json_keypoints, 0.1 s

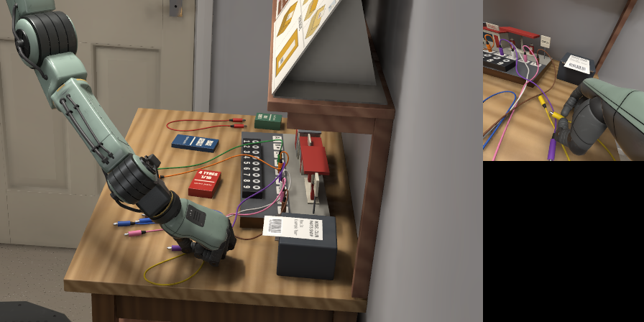R 528 -372 0, 9 36 -93, 97 -23 1, 0, tips 23 41 129, 25 65 131, 8 52 80, -14 49 71. Camera 402 -1720 866, 12 89 -44, 99 -11 5
{"arm": {"points": [517.1, -415.1, 111.7, 518.2, -369.4, 0.3, 537.7, -374.0, 0.4], "thumb": [22.5, 41.5, 128.8], "index": [25.1, 64.6, 131.0], "middle": [8.4, 51.8, 79.9], "ring": [-13.5, 49.3, 71.0]}}

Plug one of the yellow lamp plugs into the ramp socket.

{"arm": {"points": [517.9, -408.8, 120.0, 519.0, -363.2, 8.6, 538.6, -367.8, 8.7], "thumb": [22.5, 48.6, 125.7], "index": [26.1, 56.9, 127.0], "middle": [8.4, 52.8, 77.3], "ring": [-13.5, 49.6, 69.5]}}
